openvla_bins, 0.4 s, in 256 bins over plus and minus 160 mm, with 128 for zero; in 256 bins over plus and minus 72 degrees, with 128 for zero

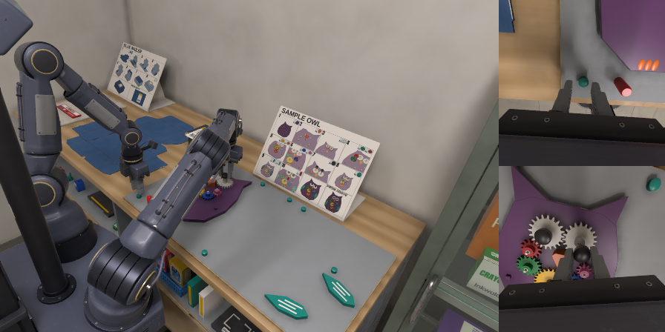R -90 29 1264, -7 84 54, 92 26 -28, 25. L -398 80 1204, -6 83 55, 74 41 -54, 29. Base. Camera 799, 7 -83 -55

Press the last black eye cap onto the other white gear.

127 129 136 128 128 128 0 128 128 128 128 128 128 67 128 128 128
